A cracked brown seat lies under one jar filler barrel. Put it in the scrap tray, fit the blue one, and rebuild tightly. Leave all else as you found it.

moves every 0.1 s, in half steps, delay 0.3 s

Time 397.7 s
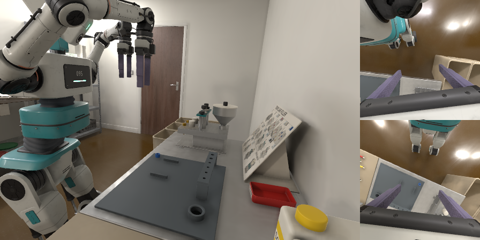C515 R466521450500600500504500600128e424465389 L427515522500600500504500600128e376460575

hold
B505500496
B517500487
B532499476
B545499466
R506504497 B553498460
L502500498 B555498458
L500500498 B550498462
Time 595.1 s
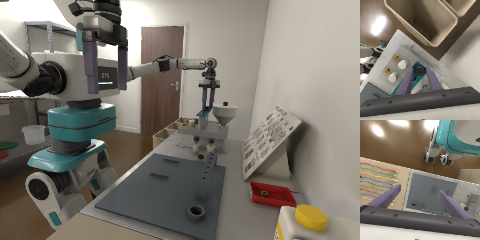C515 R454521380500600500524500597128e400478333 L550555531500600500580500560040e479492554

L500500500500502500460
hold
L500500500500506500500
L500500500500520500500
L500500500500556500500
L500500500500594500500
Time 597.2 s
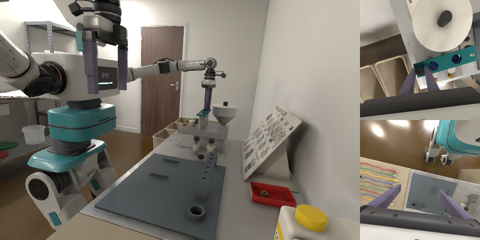C515 R454521380500600500524500597128e400478333 L550556532500600500436500423029e479496556

L500500498500586500500
L500500496500580500500
L500500496500580500500
L500500500500580500500
L500500500500574500500
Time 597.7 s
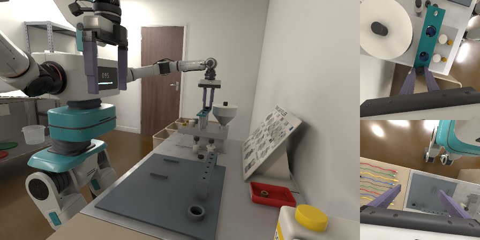C515 R454521380500600500524500597128e400478333 L550556532500600500400500507029e480498556

L502500500500548500500
hold
hold
hold
L500500500500504500514
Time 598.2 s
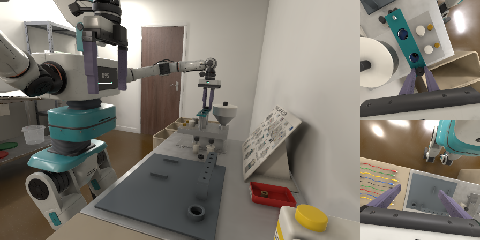C515 R454521380500600500524500597128e400478333 L550556532500600500419500559029e480499556

hold
hold
hold
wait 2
L500488498
L500468498
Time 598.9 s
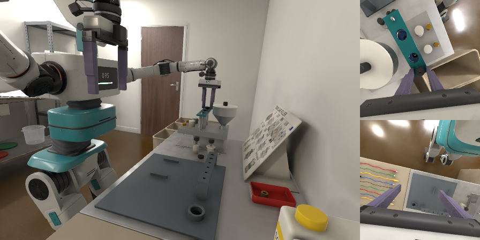C515 R454521380500600500524500597128e400478333 L550556531500600500420500560042e480499556

L490452477e499472490
L473448443500496500500
L452458417502492500500
L431480405500490500500
L421496400500488500500
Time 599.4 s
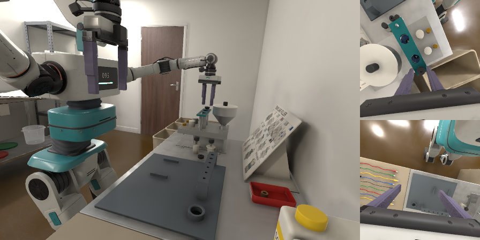C515 R454521380500600500524500597128e400478333 L548546525500600500420500559042e479494554

L426506395500488502500
L446518386498488502500e515488467
L477528379498488502500
L506540378498488502500
L527554384498488502500
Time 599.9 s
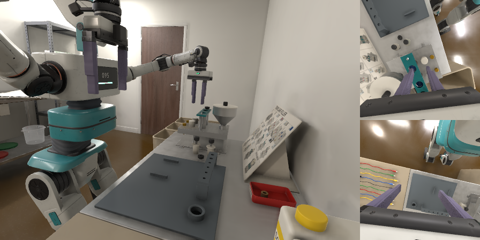C515 R454521380500600500524500597128e400478333 L529545497501600501414500550042e479490552

L532568395498488500500
L529582404498488500500
L522598420498488498500
L512614439498488498500
L504620458498490498500e511548465
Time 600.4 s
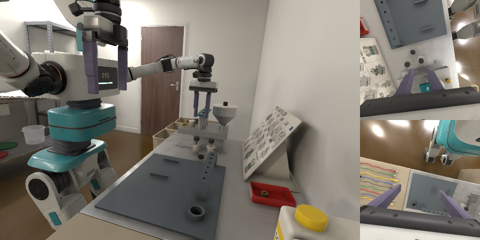C515 R454521380500600500524500597128e400478333 L534561467499600501408499540042e489496527

L500616476498492498500e511548473
L501598488498494498500
L500570496
L502540500
L502516500
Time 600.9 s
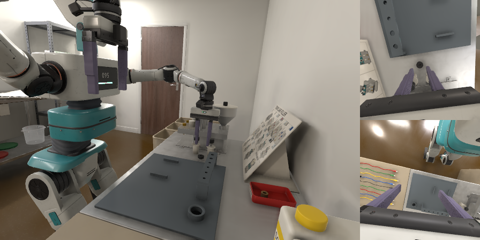C515 R454521380500600500524500597128e400478333 L535591456499600500405499532042e493509516

L500504500500500500500
hold
hold
L500514502
L500526502
L498532502
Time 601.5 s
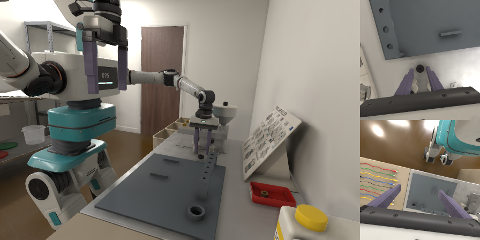C515 R454521380500600500524500597128e400478333 L535597456500600500405500531042e493512516

L500528500
L500516500
L500504500
hold
hold
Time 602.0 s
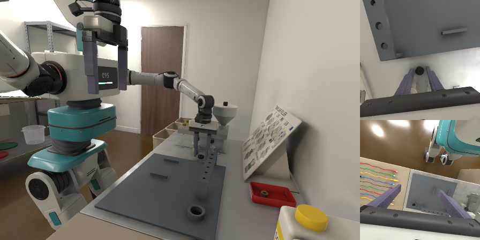C515 R454521380500600500524500597128e400478333 L534603456500600500405500531042e493516515

L500500500500500500460
L500500500500500500460
L500500500500500500460
L500500500500500500461
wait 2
L500490500
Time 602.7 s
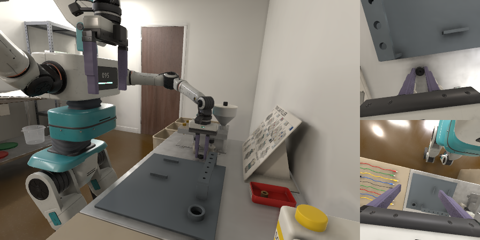C515 R454521380500600500524500597128e400478333 L534604456500600500405500531028e493516515

L500472500
L500452500500496500500
L500438500500486500500
L500430502500460500500
L500428502500428500500
L500430502500406500500
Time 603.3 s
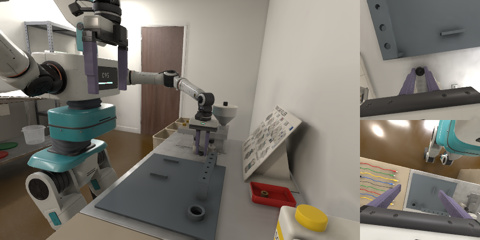C515 R454521380500600500524500597128e400478333 L534596456500600500404500529028e493511517

L500434504500396502500
L499436506500394502500e492456499
L501436506500394500500
L501436508502394500500
L501438512502394500500
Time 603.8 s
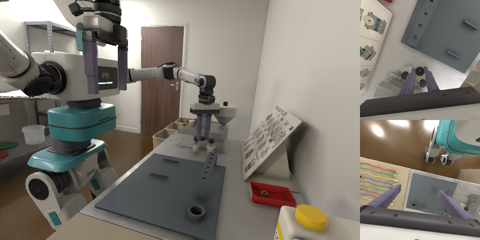C515 R454521380500600500524500597128e400478333 L534577457500600499412500453028e491499518

L500440516500394500500
L500440518500394500500
L500440524500394500500
L501444530500394500500
L502452540500394500500e482462520
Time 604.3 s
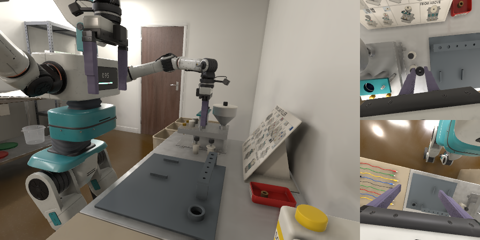C515 R454521380500600500524500597128e400478333 L535559460500600500494500400028e488489520

L503464549502394500500
L503478557500394500500
L502492560500394500500
L502500566500400502500
L501508570500408502500
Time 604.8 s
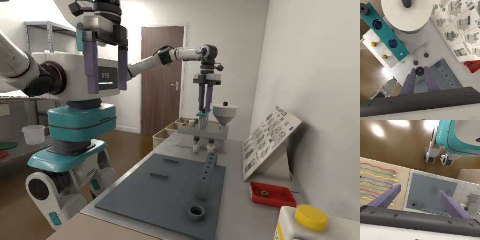C515 R454521380500600500524500597128e400478333 L535546471501600500582500442028e483480527

L502516560502432500500
L502522540502464500500
L500520520500486500500
L499510508
hold
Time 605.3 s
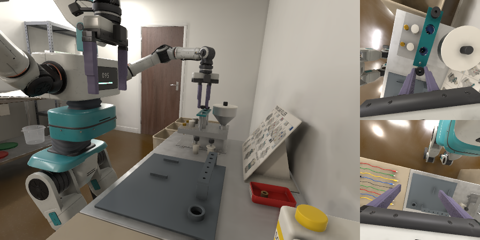C515 R454521380500600500524500597128e400478333 L536548488500600500598500518028e480479539

hold
hold
L500512500
L500520500
L500522500
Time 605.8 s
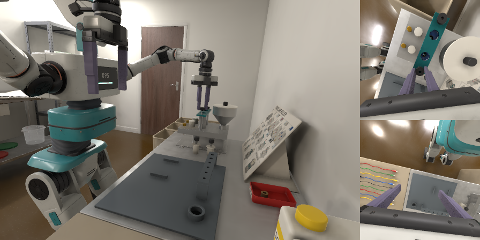C515 R454521380500600500524500597128e400478333 L536550490500600500598500522028e480480540

L500516500500506500500
L500510500500534500500e502502498
L500504498500566500500
L500504498500590500500
L500504498500606500500
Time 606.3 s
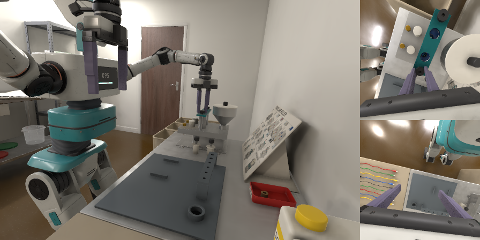C515 R454521380500600500524500597128e400478333 L536554490500600500599500511028e481481540

L500504500500612500500
L500504500500612500500
L500504498500612500500
L500504498500612500500e504510504
L500504498500614500500
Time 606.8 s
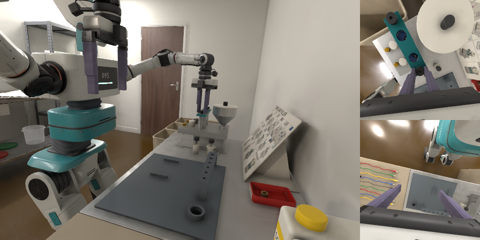C515 R454521380500600500524500597128e400478333 L536554490500600500566500424028e482485542

L500504500500614500500
L500504500500612502500
L500504500500612502500
L500504498500614500500e502508500
L500504498500614500500
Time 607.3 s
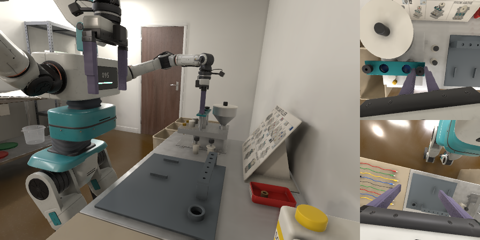C515 R454521380500600500524500597128e400478333 L536554490500600500466500406028e483489543

L500504498500612502500
L500504498500612502500
L500504498500614500500
L500504498500614500500e502508502
L500506498500612502500
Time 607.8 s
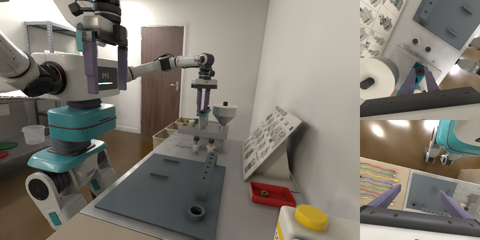C515 R454521380500600500524500597128e400478333 L536554490500600500401500484028e484492543

L500506498500612502500
L500504498500614500500
L500504498500614500500e502504500
L500504498500612502500
L500504498500612500500
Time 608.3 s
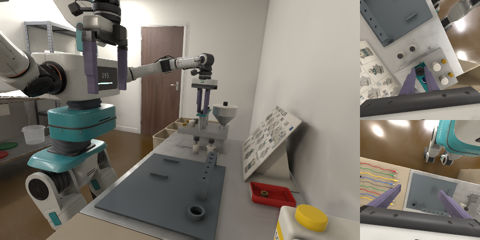C515 R454521380500600500524500597128e400478333 L536554490500600500439500579028e484495544

L500504498500612500500
L500504498502606500500
L500504498500566500500
L500504498500524500500
hold
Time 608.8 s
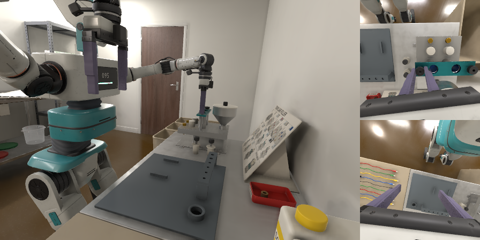C515 R454521380500600500524500597128e400478333 L536554490500600500537500593028e485497544

hold
L500500500
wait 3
L500502498500498500512
L500504498
L500504498500494500500
L500504498500482502500
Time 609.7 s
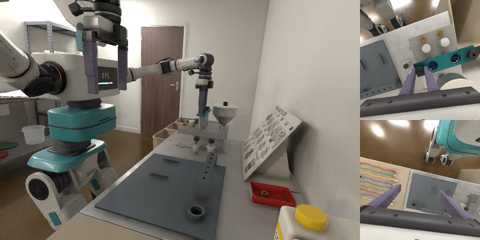C515 R454521380500600500524500597128e400478333 L536554490501600500546500589028e485497544

L500502500500442500500
L500500502500402500500
L500498500500386500500
L500500500500384500500e498488498
L500500500500384500500
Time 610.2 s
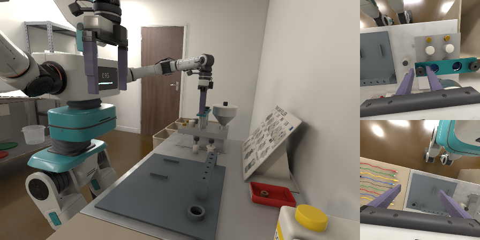C515 R454521380500600500524500597128e400478333 L536555490500600500505500600040e485497544

L500500500500384500500
L500500500500382500500
L500500500500382500500
L500500500500384500500e496486498
L500500500500384500500
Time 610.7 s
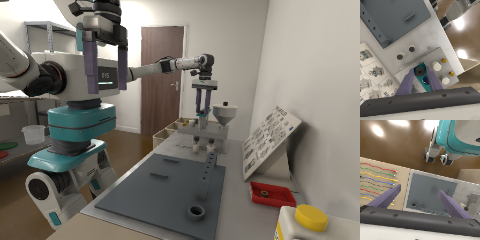C515 R454521380500600500524500597128e400478333 L536555490500600500412500548040e485495544

L500498500500384498500
L500500500500384498500
L500500500500382500500
L500500500500382500500e496484496
L500500500500384500500
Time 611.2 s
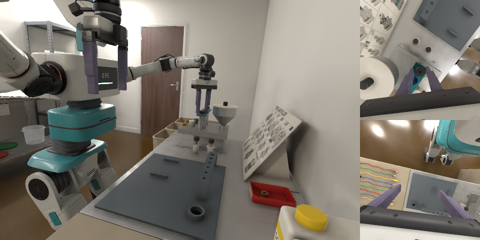C515 R454521380500600500524500597128e400478333 L536555490500600500418500443040e484492543

L500498500500384500500
L502498500500384498500
L500500500500384498500
L498500500500382500500e494484495
L500500500500382500500
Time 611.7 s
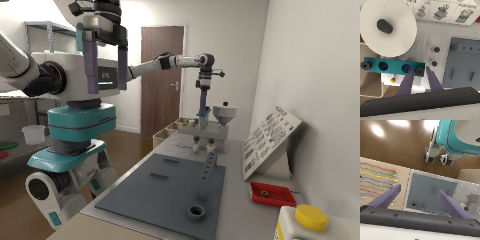C515 R454521380500600500524500597128e400478333 L536555490500600500516500401040e483489543

L500500500500384500500
L500500500500384500500
L500500500500384500500
L500500500500392500500e495480491
L500498500500432500500
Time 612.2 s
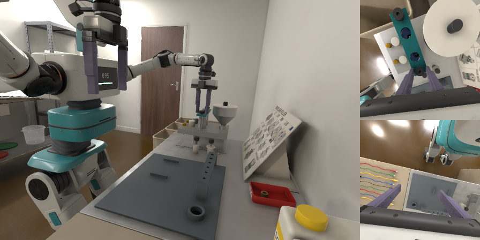C515 R454521380500600500524500597128e400478333 L536555490500600500596500471040e482485542

L500500500500476500500
hold
hold
L500500500500502500460
L500498500500504500500
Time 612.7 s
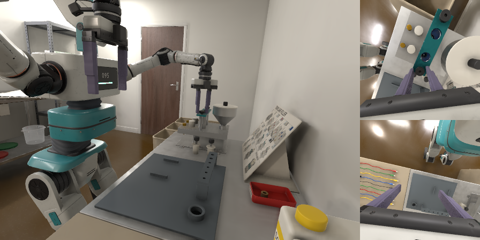C515 R454521380500600500524500597128e400478333 L536555490500600500597500524040e481482540

L500500500500508500500
L500500500500518500500
L500500500500556500500
L500500500500596500500
L500500500500614500500
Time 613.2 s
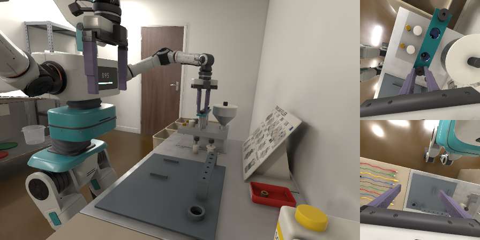C515 R454521380500600500524500597128e400478333 L536555490500600500599500516029e481483541

L500500500500618500500
L502502500500618500500
L502502500500616500500e504510502
L502502500500616500500
L502502500500618500500
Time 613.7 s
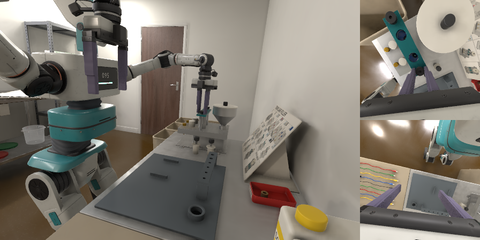C515 R454521380500600500524500597128e400478333 L536555490500600500564500423029e482487542

L502502500500618500500
L502502498500616500500
L502500498500616500500e502508500
L502500498500618500500
L502500498500618500500
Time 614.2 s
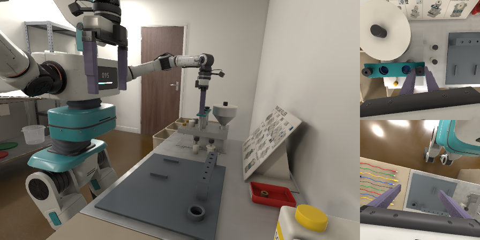C515 R454521380500600500524500597128e400478333 L536555490500600500460500409029e483491544

L502500498500616500500
L502500498500616500500
L500500498500618500500e502504498
L500500498500618500500
L500500498500616500500
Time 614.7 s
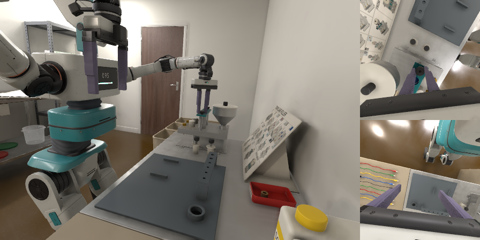C515 R454521380500600500524500597128e400478333 L536555490500600500400500496029e484494544

L500500498500616500500
L500500498500618500500
L500502498500618500500e502502498
L500502498500618500500
L498502498500616500500
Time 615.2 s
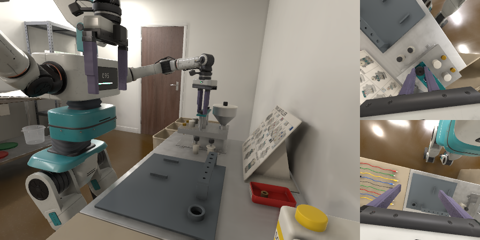C515 R454521380500600500524500597128e400478333 L536555490500600500453500588029e485496544

L498502498500608500500
L498500500500568500500
L500500500500524500500
hold
hold
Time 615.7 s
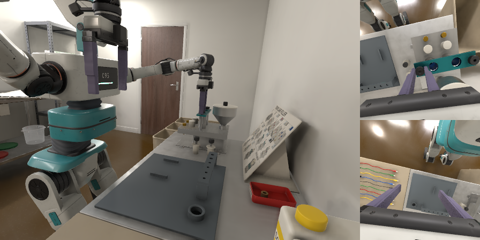C515 R454521380500600500524500597128e400478333 L536555490500600500545500589029e485498544

L500500500500498500511
L500500500500496500500
L500500500500492500500
L500500500500482500500
L500500500500444500500
L500500500500404500500e498490498
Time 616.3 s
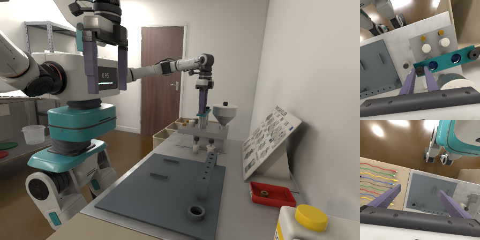C515 R454521380500600500524500597128e400478333 L536555490500600500545500589033e485498544

L500500500500386500500
L500500500500384500500
L500502500500384500500
L500500500500382500500e498488498
L500498500500382500500
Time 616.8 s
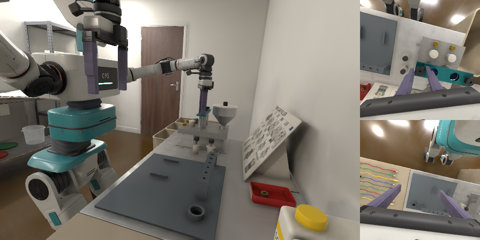C515 R454521380500600500524500597128e400478333 L536555490500600500472500596040e485496544

L498498500500384500500
L500502500500384498500
L500502500500382498500e496488500
L500500500500382500500
L500498500498384500500
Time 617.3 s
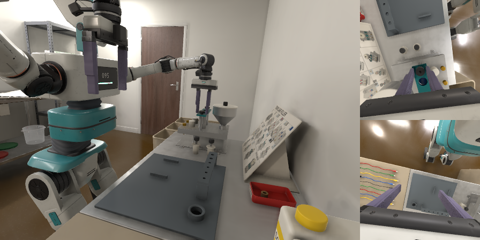C515 R454521380500600500524500597128e400478333 L536555490500600500402499517040e484494543

L500500500500384500500
L500500500500384500500
L500500500500384498500e496484498
L500500500500382498500
L500498500500382500500
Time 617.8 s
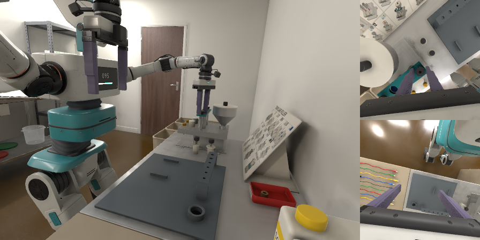C515 R454521380500600500524500597128e400478333 L536555490499600500442500419040e484491543

L500500500500384500500
L500500500500384500500e496484496
L500500500500384500500
L500500500500384500500
L500500500500382500500
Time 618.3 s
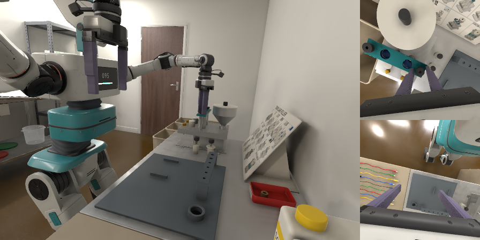C515 R454521380500600500524500597128e400478333 L536555490500600500547500412040e482487542

L500500500500382500500e495482491
L500500500500392500500
L500498500500434500500
L500500500500478500500
L500500500500496500500
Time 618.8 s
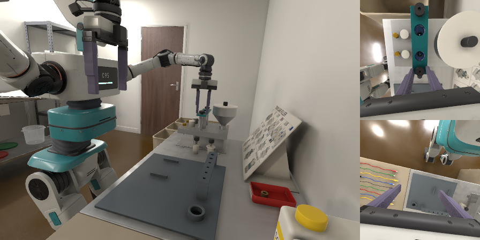C515 R454521380500600500524500597128e400478333 L536555490500600500600500504040e481483541

hold
hold
L500500500500502500460
L500500500500504500500
L500500500500508500500
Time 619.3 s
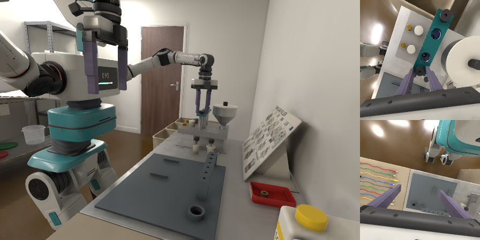C515 R454521380500600500524500597128e400478333 L536555490500600500597500523040e481483541

L500500500500518500500
L500502500500556500500
L500502500500596500500
L500502500500614500500
L500502500500618500500
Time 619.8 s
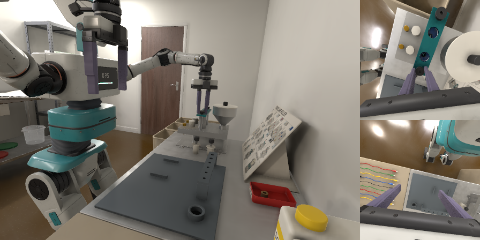C515 R454521380500600500524500597128e400478333 L536555490500600500600500501029e481484541

L502502500500618500500e504510502
L502502500500616500500
L502502500500616500500
L502502500500618500500
L502502500500618500500
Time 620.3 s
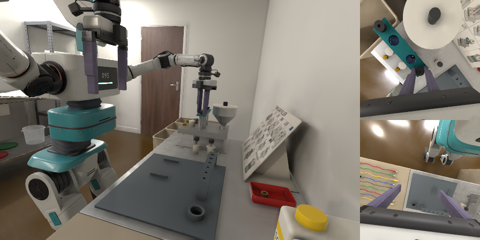C515 R454521380500600500524500597128e400478333 L536555490500600500546500411029e483488543

L502502498500616500500
L502502498500616500500e502504498
L502502498500618500500
L502502498500618500500
L502502498500616500500
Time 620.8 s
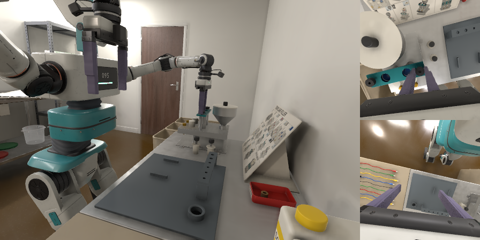C515 R454521380500600500524500597128e400478333 L536555490500600500440500420029e484491543

L502502498500616500500
L500502498500618500500
L500502498500618500500e502502498
L500502496500616500500
L500502498500616500500
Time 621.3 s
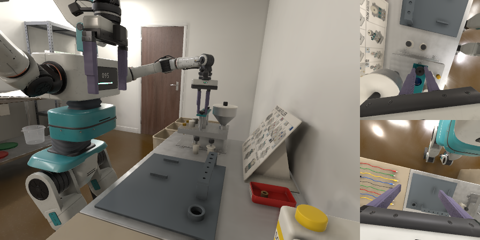C515 R454521380500600500524500597128e400478333 L536555490500600500402500519029e484494544

L500502498500618500500
L500502498500618500500
L498502498500618500500
L498502498500618500500
L498502498500608500500e502502498
